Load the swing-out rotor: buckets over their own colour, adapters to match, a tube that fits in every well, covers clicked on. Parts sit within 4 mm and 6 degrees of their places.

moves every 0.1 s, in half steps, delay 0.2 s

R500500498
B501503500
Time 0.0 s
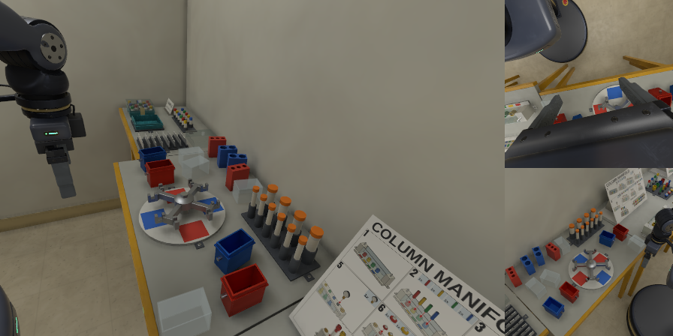C530 R423576350500600501443499582110e412476277

B504510499
B509519497
B514528496
B518537495
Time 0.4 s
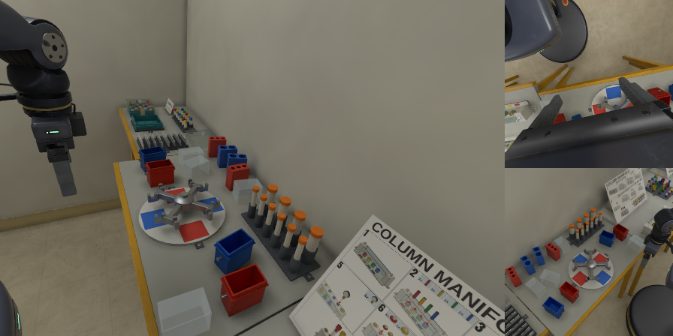C530 R423576353500600501443499582110e412476279

B521545494
B524552493
B526555492
B528559491
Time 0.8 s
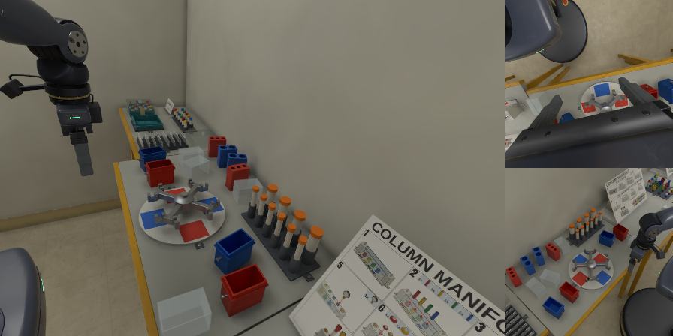C530 R421576371500600501444499583110e409476295

B529561491
B528561492
B528559492
B527557492
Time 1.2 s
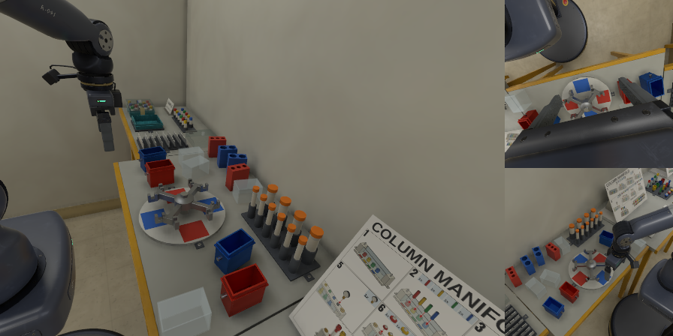C530 R419576402500600501447499585110e404476329

R502498498 B525553493
B522546494
B519540494
B515532495
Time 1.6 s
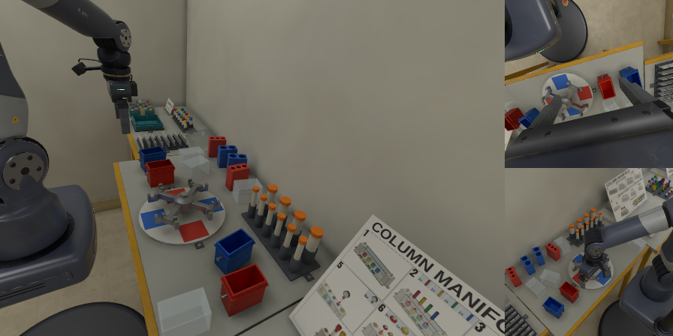C530 R418576424500600501448500586110e402476349

B511523497
B506513499
hold
hold
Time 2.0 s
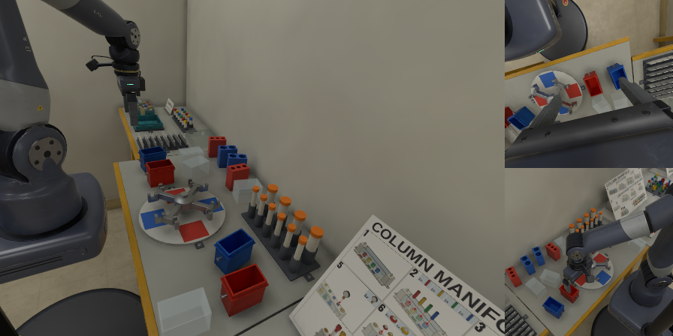C530 R418576438500600501449500586110e401476365

hold
hold
R512516505500498500465
R525536508
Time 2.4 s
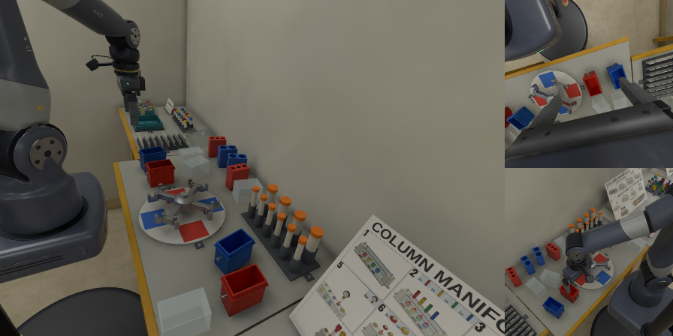C530 R418576438500600501449499586110e401476365

R533564513500496500500
R537584515500496500500
R537592515500496500500
R537594515500496500500
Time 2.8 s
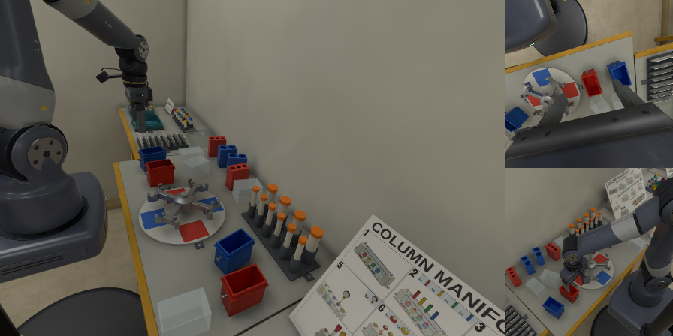C530 R424588441500600500447500585079e405478377

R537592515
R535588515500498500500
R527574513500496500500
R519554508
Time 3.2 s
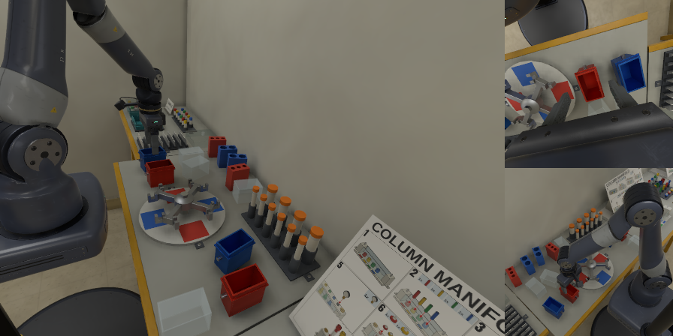C530 R431606444500600500446500584075e411482390

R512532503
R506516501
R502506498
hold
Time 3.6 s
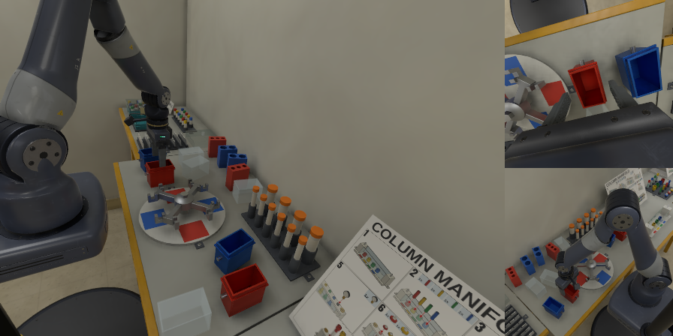C530 R435618446500600500444500583075e417489402

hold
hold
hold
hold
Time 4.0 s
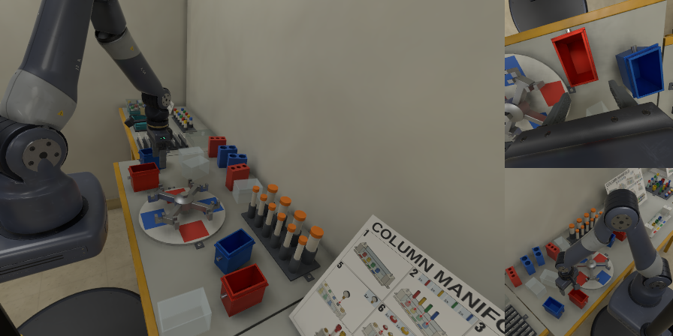C530 R435618446500600500444500583075e417489402

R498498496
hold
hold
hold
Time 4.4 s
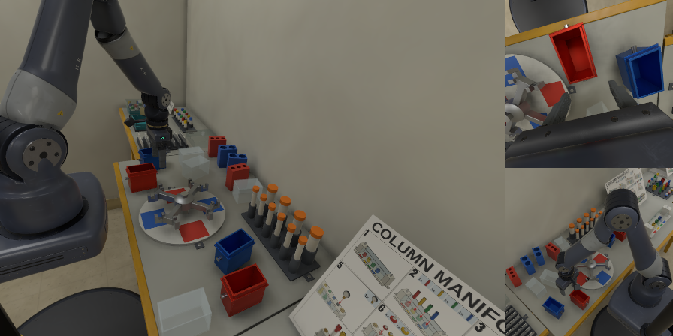C530 R435618446500600500444500583075e417489402

R491488489
R476480476
R457484462
R450496455
R457504460
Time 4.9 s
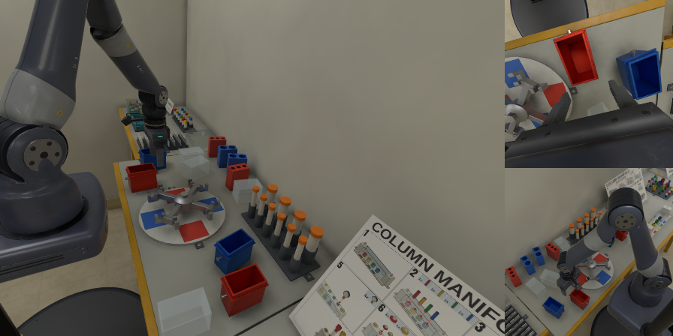C530 R432616443500600500444500583075e415487399

R473508471
R483510484
R493510493
hold
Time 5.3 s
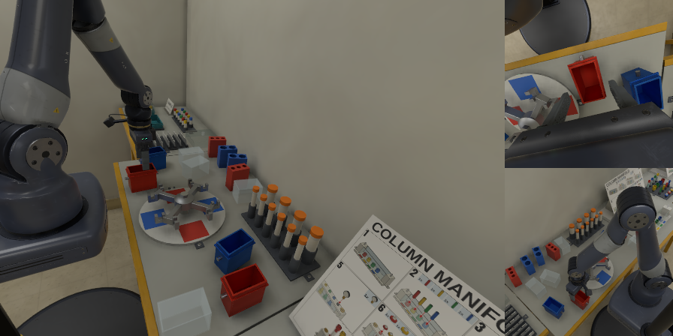C530 R424616436500600500444500583075e411484395

R500500498502500500500
hold
hold
R502512498
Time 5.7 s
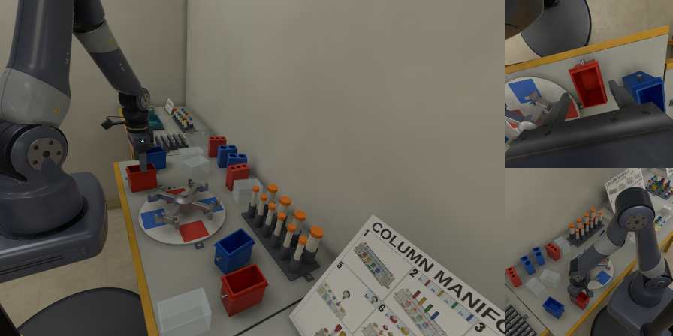C530 R423617435500600501444499583075e411484396

R502526500
R502534500
R502532498
R500524498
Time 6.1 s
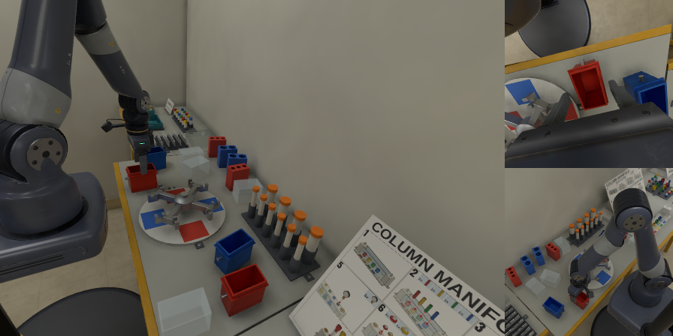C530 R423620435500600501444499583075e412486399

R500514498
hold
hold
R500498498500500500478
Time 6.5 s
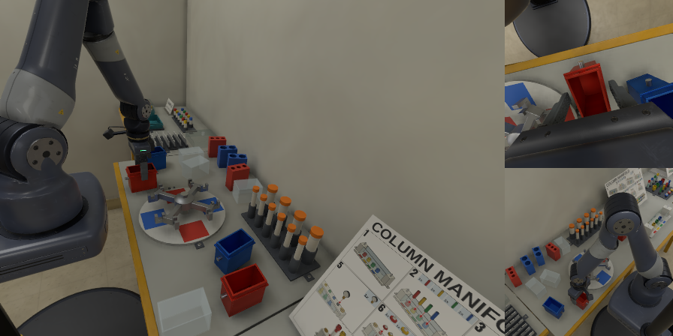C530 R423626435500600501444499583075e413489404

hold
hold
R500500498
hold
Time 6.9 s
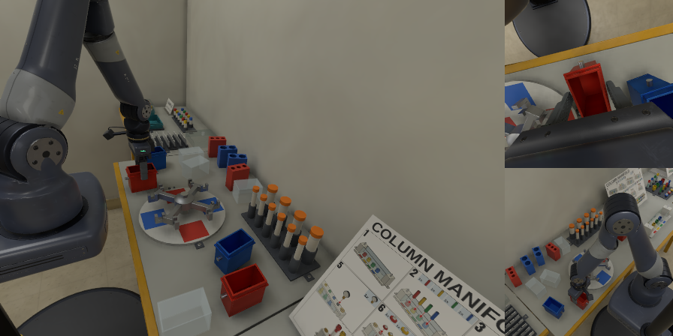C530 R423626435500600501444499583062e413489404

hold
R500500498500500500493
R500500498500500500504
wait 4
R500474498
R500446498
R500428498
R504426496
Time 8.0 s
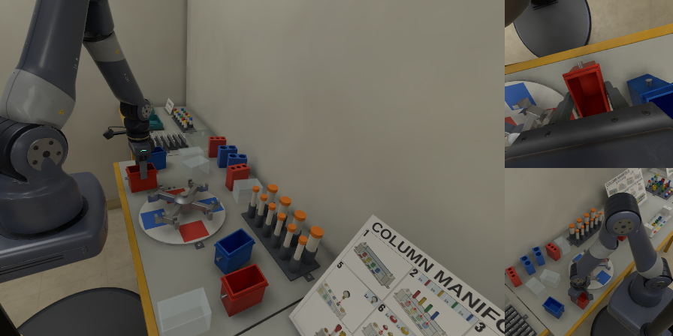C530 R423624435500600500444500583059e413488402

R525442490500502500500
R550462482
R575474473500504500500
R589478468500506500500
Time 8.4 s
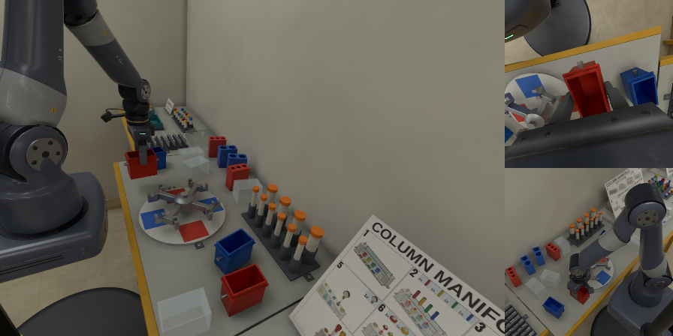C530 R426609434500600500445500583059e410481387

R592484464
R591488466500504498500
R577494471500504498500
R556500479
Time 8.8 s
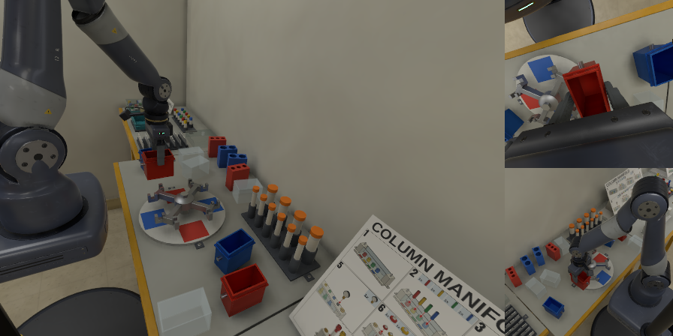C530 R445605427499600500447499585059e417481383

R531506489500502500500
R514506495
R504502496
hold
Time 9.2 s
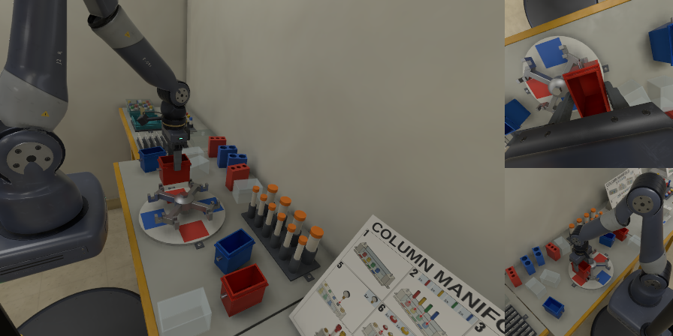C530 R455606424500600501449499586059e420482383

hold
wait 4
R502502498
R502506498500500498500
R502510498
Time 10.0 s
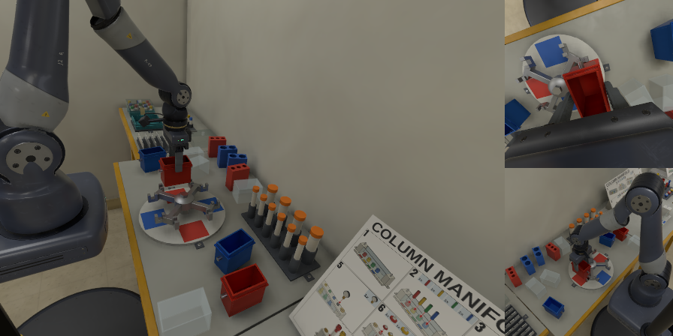C530 R456606423500600501449499586059e421482383

R500512498
R500520500
R500528500
R498536498
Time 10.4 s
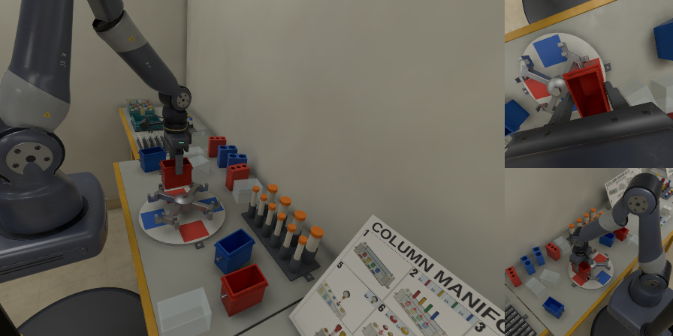C530 R456609423501600501449500586059e422483385

R498538498
R500536498
R500530498
R500522496
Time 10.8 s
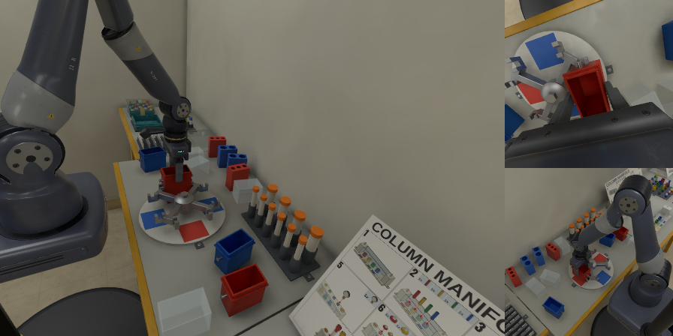C530 R456618424501600501449500586059e428487391

R498514498
R498506498
R498502498
hold
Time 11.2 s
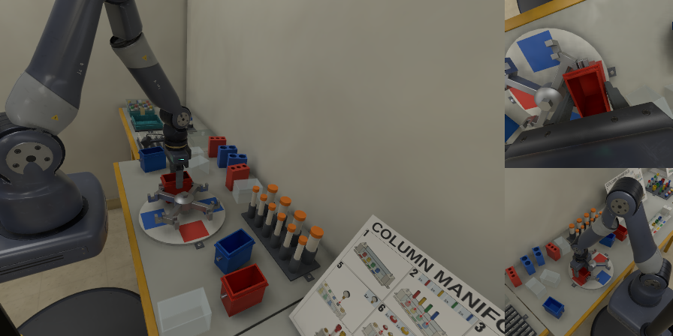C530 R456623424501600500449500586059e430489394

hold
R500500498500500500511
hold
hold
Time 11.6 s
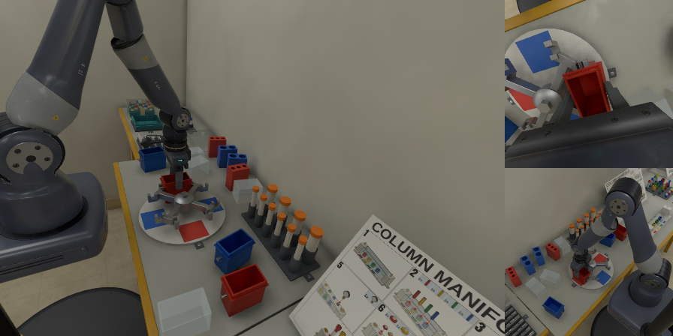C530 R456623423501600501449500586059e431489394

R500498500
hold
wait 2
R500470498
R498444498
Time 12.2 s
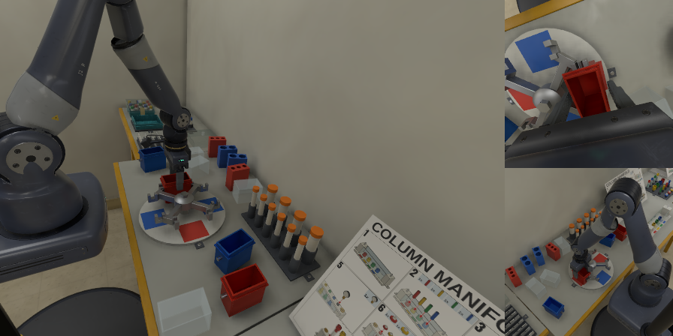C530 R456623424501600500449500586070e431489394

R493440505
R484454519500496500505
R466474543500494500500
R445490569500492500500
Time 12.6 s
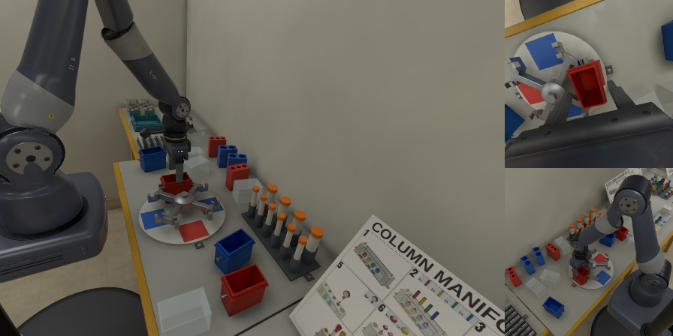C530 R455613425501600501449500586070e423484388

R434502584500492500500
R432508586502492502500
R432510586502492502500
R432512586502492500500
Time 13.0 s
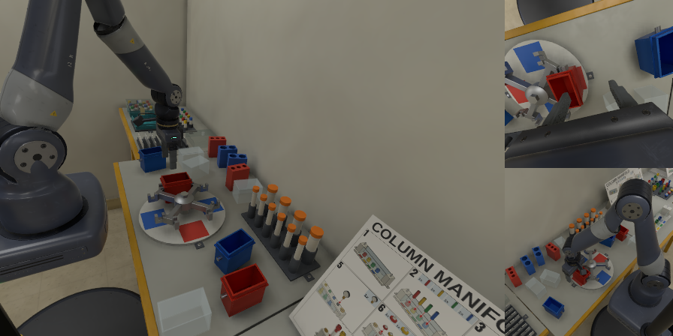C530 R443611440501600500444500583075e418486396

R432514586500492500500
R434516582500492500500
R445516571502494502500
R459514550502494502500
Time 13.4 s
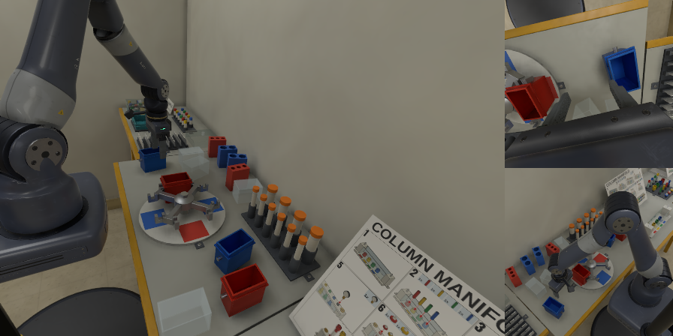C530 R428614459501600500439500579075e412491408

R475512530
R487510515502498500500
R498504504502498500500
hold
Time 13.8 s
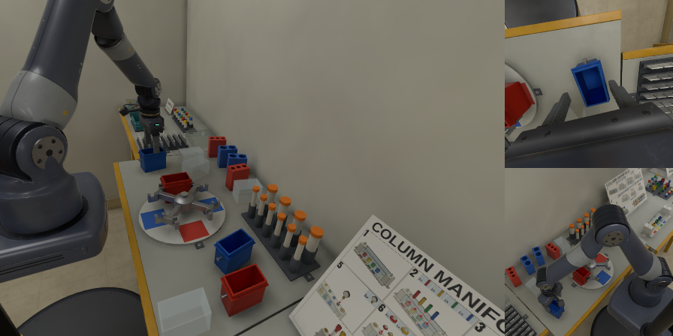C530 R421617468500600501436500577075e410495413

hold
hold
R500512500
R502524500
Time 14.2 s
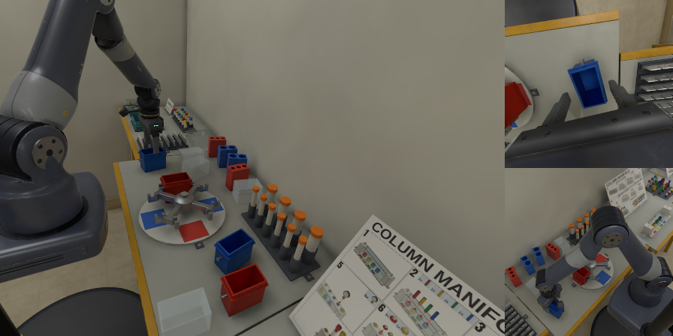C530 R420618469500600501436499577075e410495414

R502532500
R500530498
R500522498
R500514498
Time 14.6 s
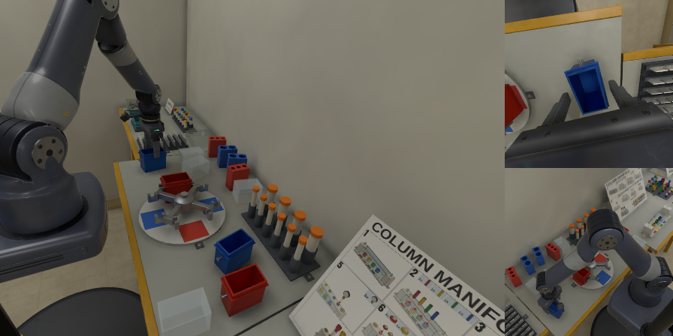C530 R421624470500600501436499577075e410499418

R500504498
hold
R500498498500500500478
R500500498
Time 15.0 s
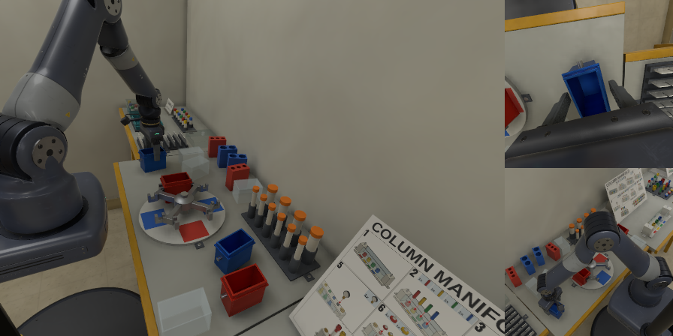C530 R421626470500600501436499577075e411500419

hold
hold
hold
hold
